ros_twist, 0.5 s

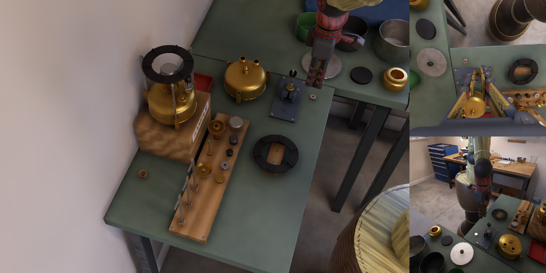R 507 -233 146, 0 0 -100, -43 90 0, 13. Camera 83 616 1162, 41 -40 -82, -71 -70 -2

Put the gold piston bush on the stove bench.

twist: {linear: {x: -0.010, y: -0.002, z: -0.186}, angular: {x: 0.00, y: 0.00, z: 0.00}}
gripper: {position: 0.006}
